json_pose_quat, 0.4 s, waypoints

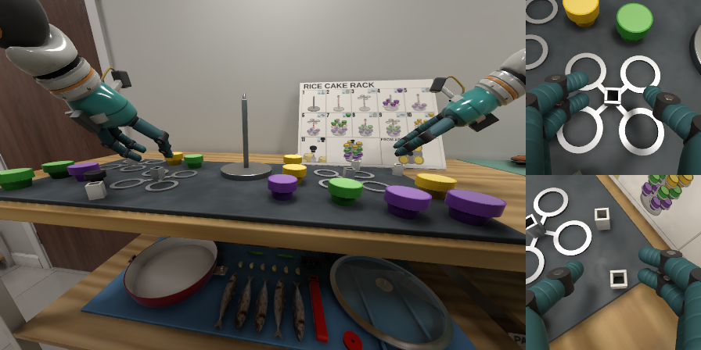R 568 -384 76, 49 49 -72, 71 -71 -1, 52, tips 0 -37 146, 12 31 147, -12 31 147. L 587 188 76, 66 -18 -73, -26 -97 0, 52, tips 0 37 146, 12 -31 147, -12 -31 147. Camera 194 -10 141, 95 -10 -30, -11 -99 0
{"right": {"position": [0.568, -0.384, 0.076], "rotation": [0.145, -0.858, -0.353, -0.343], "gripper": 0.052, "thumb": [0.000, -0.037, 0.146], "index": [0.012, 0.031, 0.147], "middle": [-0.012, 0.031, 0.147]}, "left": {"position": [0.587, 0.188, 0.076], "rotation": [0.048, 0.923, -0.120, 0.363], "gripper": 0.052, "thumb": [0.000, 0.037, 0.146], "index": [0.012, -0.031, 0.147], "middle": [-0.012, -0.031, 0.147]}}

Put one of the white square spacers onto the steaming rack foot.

{"right": {"position": [0.569, -0.386, 0.065], "rotation": [0.142, -0.858, -0.354, -0.345], "gripper": 0.036, "thumb": [0.000, -0.025, 0.143], "index": [0.012, 0.023, 0.145], "middle": [-0.012, 0.023, 0.145]}, "left": {"position": [0.591, 0.186, 0.066], "rotation": [0.048, 0.922, -0.120, 0.365], "gripper": 0.036, "thumb": [0.000, 0.025, 0.144], "index": [0.012, -0.024, 0.146], "middle": [-0.012, -0.024, 0.145]}}
